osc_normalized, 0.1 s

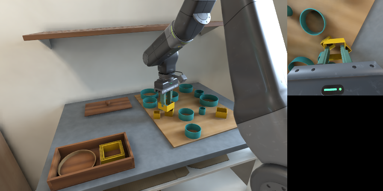R 568 35 80, 0 0 -100, -45 89 0, 31. Base. Camera -43 304 437, 88 -23 -42, -28 -96 -5

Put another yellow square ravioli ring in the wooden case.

[-0.079, 0.123, 0.004, -0.003, 0.012, -0.046, 0.39, 0.000, 0.000, 0.000]
